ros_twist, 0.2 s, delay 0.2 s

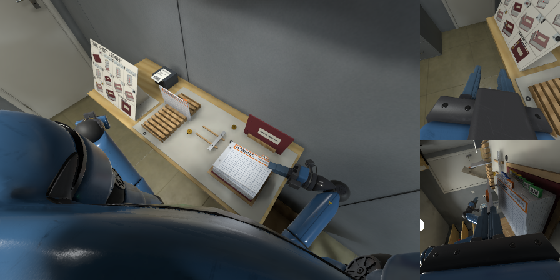R 386 -153 136, 20 96 -17, -6 -17 -98, 4. L 350 601 204, 47 67 -58, 70 -68 -21, 36. Base. Head 17 60. Camera 95 19 742, 48 14 -86, 29 -96 0

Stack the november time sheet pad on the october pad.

right_twist: {linear: {x: -0.003, y: -0.003, z: -0.080}, angular: {x: 0.15, y: -0.06, z: -0.01}}
right_gripper: {position: 0.000}
left_twist: {linear: {x: 0.000, y: 0.000, z: 0.000}, angular: {x: 0.00, y: 0.00, z: 0.00}}
left_gripper: {position: 0.036}
cmd_vel: {linear: {x: 0.000, y: 0.000}, angular: {z: 0.00}}
head: {pan: 0.00, tilt: 0.00}
